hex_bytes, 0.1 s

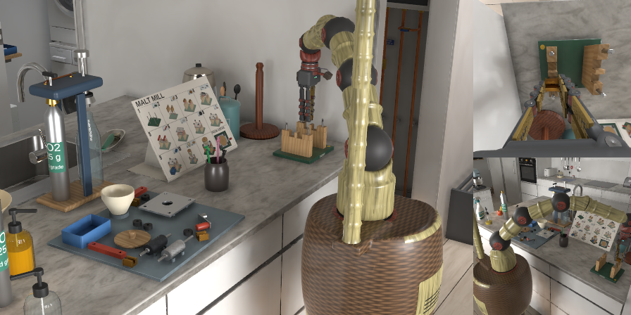R 271 855 2636, 0 100 0, -57 0 -82, 28. Base. Camera 990, 0 36 93, 100 0 0

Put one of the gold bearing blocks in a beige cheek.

80780B801800800800D8C800800800
